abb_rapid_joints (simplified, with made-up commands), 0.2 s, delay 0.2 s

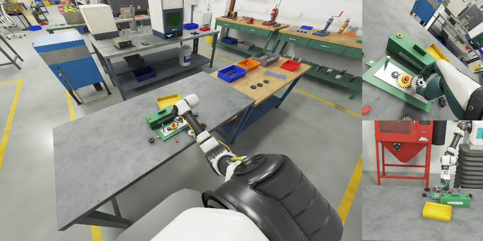R joints 21 23 88 23 -72 -2, 546 -372 97, -1 0 -100, 100 1 -1, 19, tips 15 29 124, 24 64 125, 6 63 125, -11 43 56, -22 42 51. Torso joints 457. Base. Head -36 47. Camera 58 -51 708, 55 -39 -74, -58 -81 0
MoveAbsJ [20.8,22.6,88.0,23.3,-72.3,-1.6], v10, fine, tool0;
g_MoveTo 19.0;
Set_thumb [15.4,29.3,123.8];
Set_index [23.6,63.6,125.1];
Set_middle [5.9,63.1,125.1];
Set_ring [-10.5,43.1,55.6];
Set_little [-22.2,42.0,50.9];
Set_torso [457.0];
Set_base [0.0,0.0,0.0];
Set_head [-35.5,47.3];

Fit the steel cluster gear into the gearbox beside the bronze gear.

MoveAbsJ [22.0,22.1,86.0,22.8,-71.4,-2.5], v40, fine, tool0;
g_MoveTo 4.1;
Set_thumb [16.2,41.7,120.1];
Set_index [22.5,57.2,123.4];
Set_middle [5.8,57.5,122.7];
Set_ring [-10.3,42.7,55.7];
Set_little [-21.6,41.5,51.0];
Set_base [0.2,0.2,0.0];
